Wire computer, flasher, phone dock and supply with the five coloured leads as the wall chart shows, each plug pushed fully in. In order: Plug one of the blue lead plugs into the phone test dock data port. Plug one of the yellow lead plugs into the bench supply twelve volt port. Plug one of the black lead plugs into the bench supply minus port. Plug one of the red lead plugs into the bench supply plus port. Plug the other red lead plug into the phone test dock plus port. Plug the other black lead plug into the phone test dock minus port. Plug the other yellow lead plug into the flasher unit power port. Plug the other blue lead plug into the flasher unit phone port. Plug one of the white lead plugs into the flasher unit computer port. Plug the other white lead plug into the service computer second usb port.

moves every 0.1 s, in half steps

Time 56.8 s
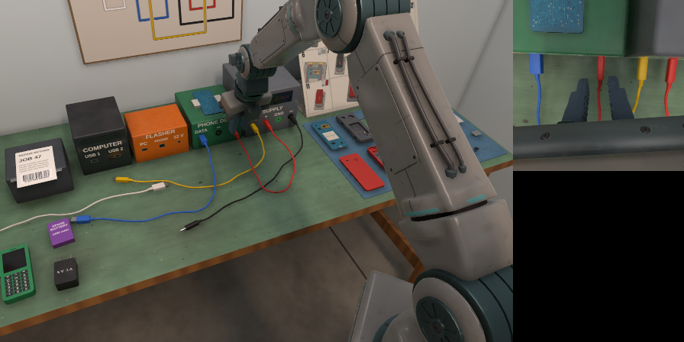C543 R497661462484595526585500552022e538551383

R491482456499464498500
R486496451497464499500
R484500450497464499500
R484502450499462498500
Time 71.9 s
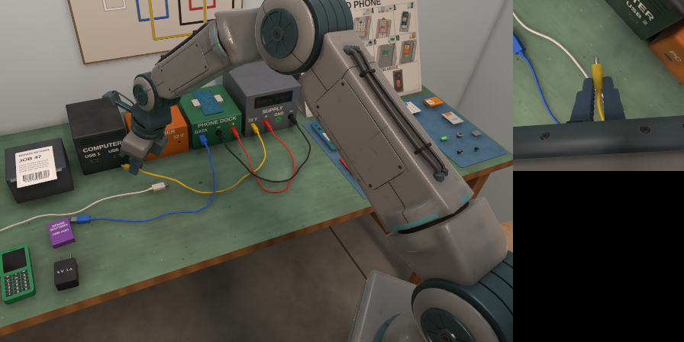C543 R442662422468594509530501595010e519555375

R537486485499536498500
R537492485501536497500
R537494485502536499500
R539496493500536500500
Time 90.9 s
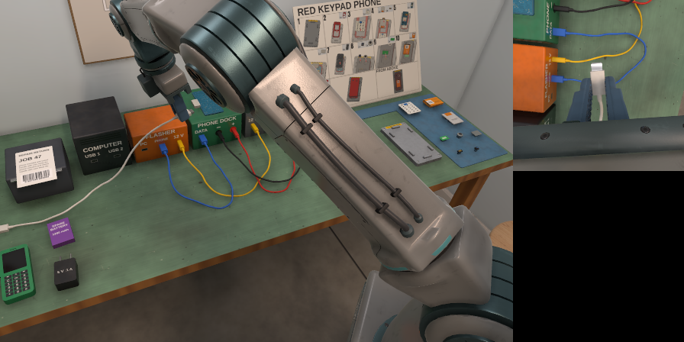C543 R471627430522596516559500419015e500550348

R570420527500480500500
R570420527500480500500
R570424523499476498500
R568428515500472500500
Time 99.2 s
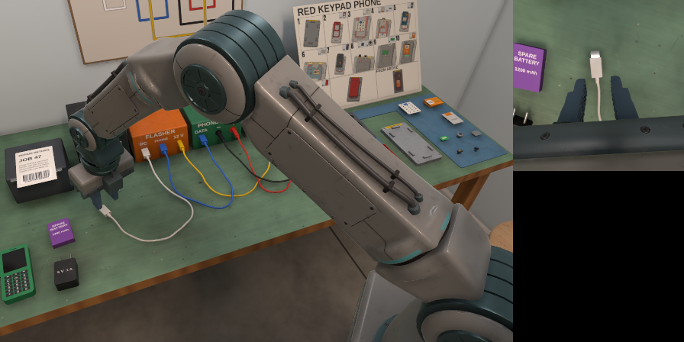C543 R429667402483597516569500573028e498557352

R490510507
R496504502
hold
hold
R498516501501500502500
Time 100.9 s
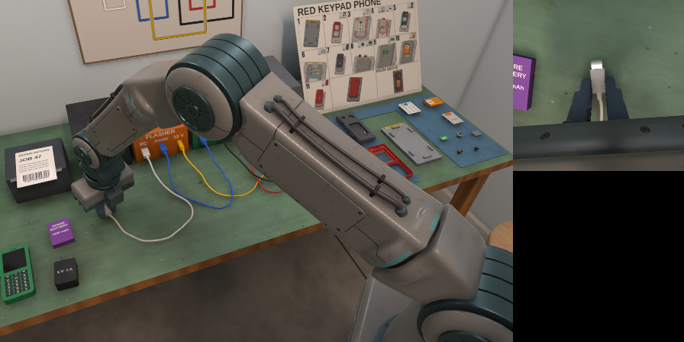C543 R428677403482597517569500573015e494565354

hold
R501492502500502500500
R502472504500504500500
R503446512500510500500
R506426522500516500500
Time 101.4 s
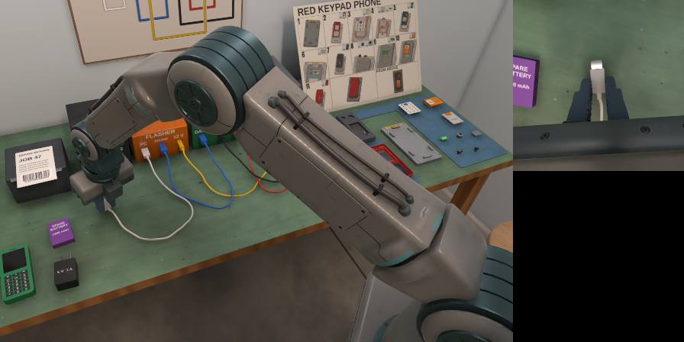C543 R428673403482597517570500571015e496561353

R510434542500522500500
R517460565499530498500
R518488578500532500500
R514506575500528500500
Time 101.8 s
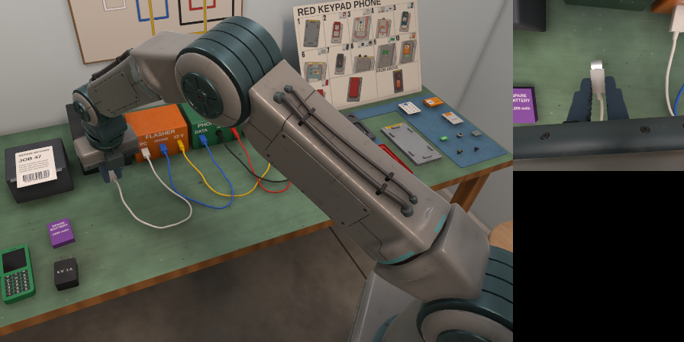C543 R431661416487597520584501554015e497561355

R507516563500522500500
R495526551500516500500
R491530537500510500500
R490526527500506500500
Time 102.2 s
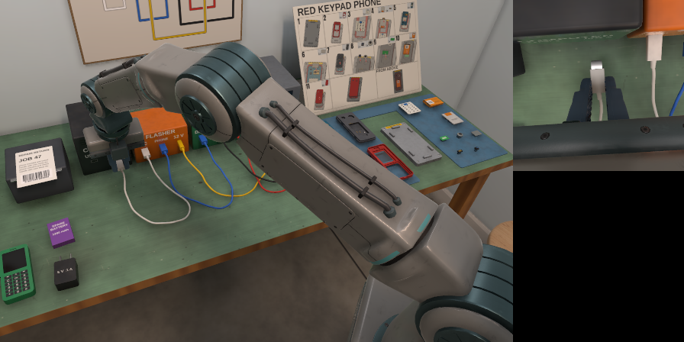C543 R431666428490597521591500542015e495572361

R492516517
R496508506
R498502501503500501500
hold
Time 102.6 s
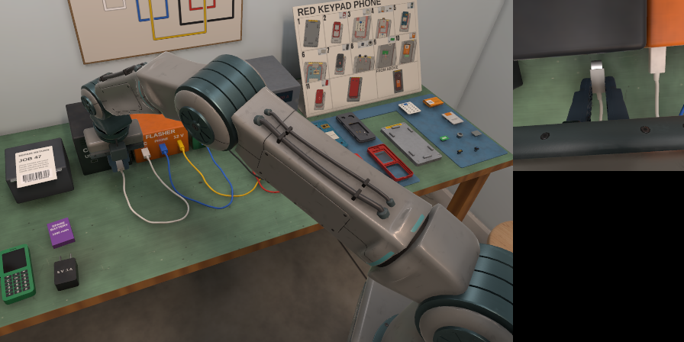C543 R430669430490597522591500541015e495576362

hold
R500498500
R498496505
R494494516
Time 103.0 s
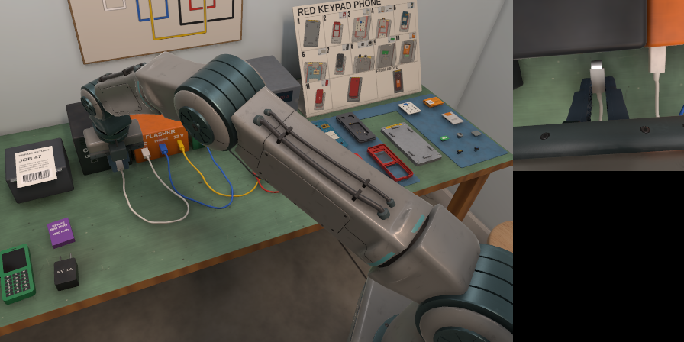C543 R430668430490597522591500541015e495576362

R492496521
R490500522
R490500522
R487500526
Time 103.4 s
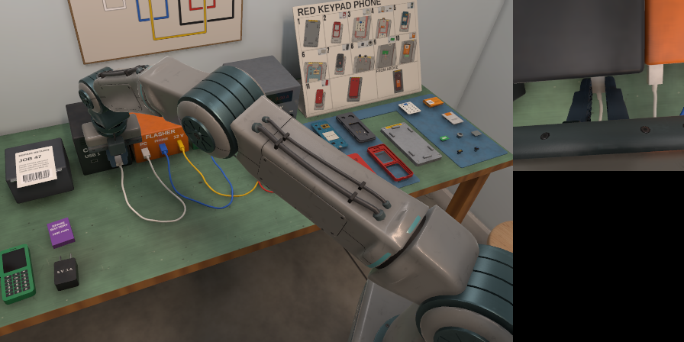C543 R429668434491597521591500541015e495582365

R489500525
R493500519
hold
hold
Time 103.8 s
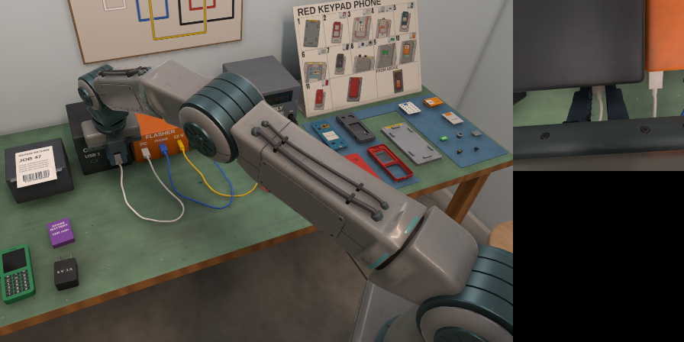C543 R428668434491598520591500541015e495584366

R497502508506500504500
R502502499
R504500498
R504500498
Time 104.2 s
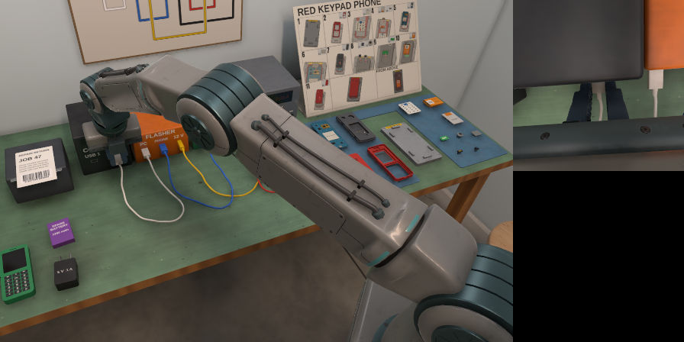C543 R428668434489597523591501541015e495580365

R503500497500500500500
hold
hold
R500498500500500500500
hold
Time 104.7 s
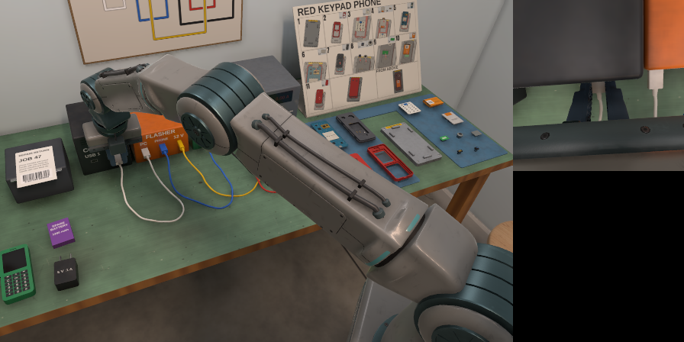C543 R428668434489597523591501541015e495580365

hold
hold
R502500499500500500513
hold
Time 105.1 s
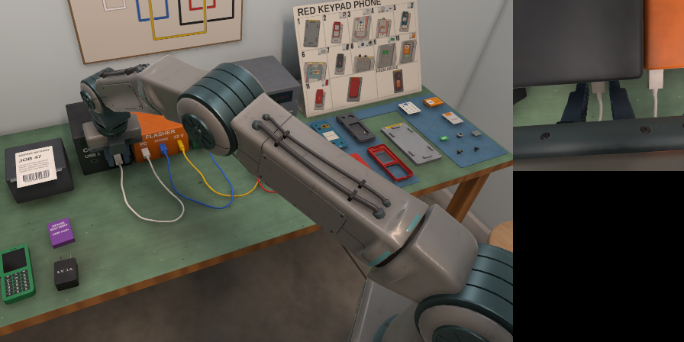C543 R428668434489597523591501541023e495580365

hold
hold
R499498498
R502482495
R507460490499500498532
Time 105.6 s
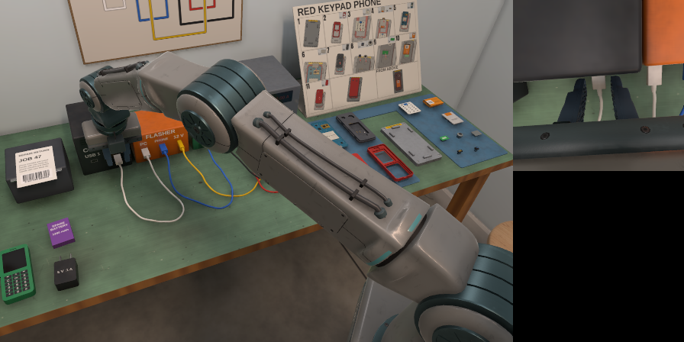C543 R429667434489597523591501541028e495578364

R513436476
R519424460500500500500
R525420444
R530426431
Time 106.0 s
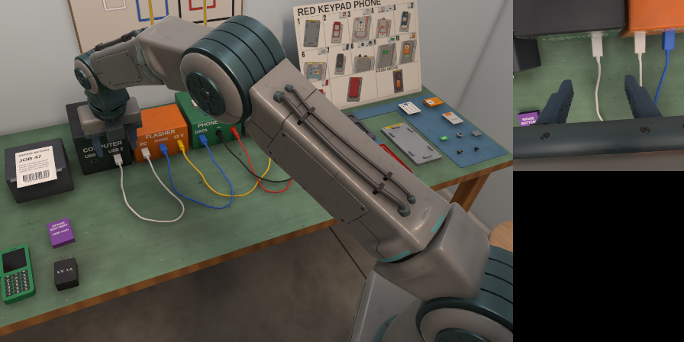C543 R433649424489597523591501542060e498561357

R535428427
R536430424
R532434430
R528442437
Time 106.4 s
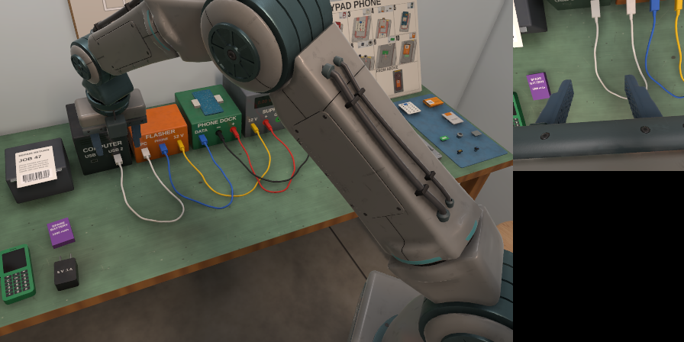C543 R440635408489597523591501542060e506542344

R522456452
R515470469
R507484486
hold
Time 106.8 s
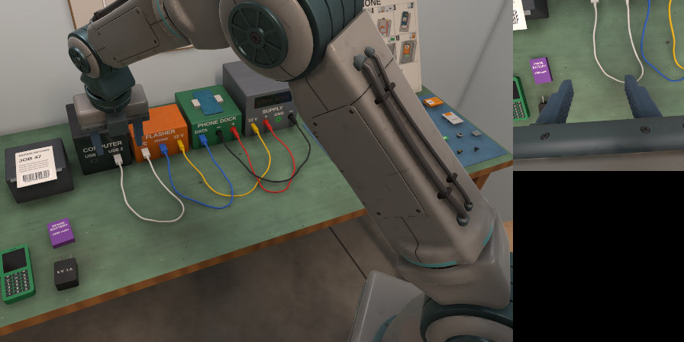C543 R443629402489597523591501542060e511535338

R500500500
hold
hold
hold
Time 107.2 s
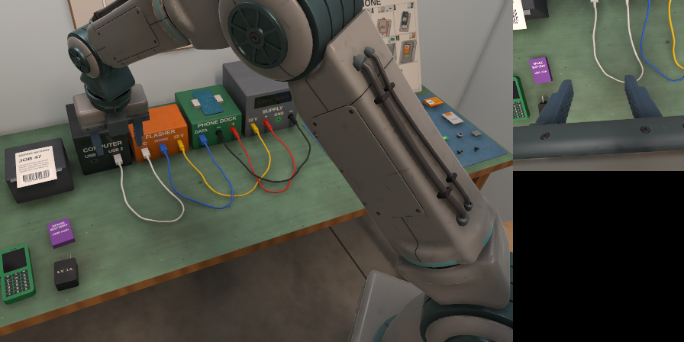C543 R443629402489597522591500542060e510535338

hold
hold
hold
hold
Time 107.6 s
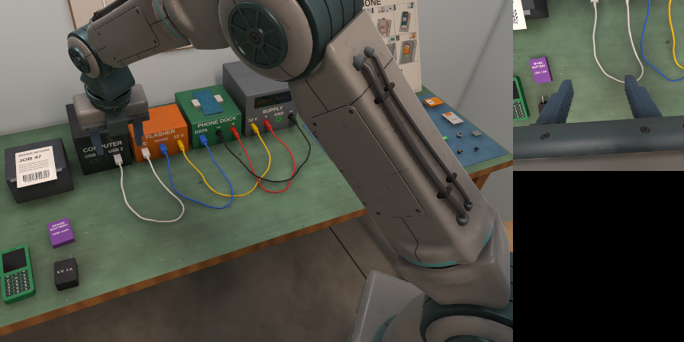C543 R443629402489597522591500542060e510535338

done
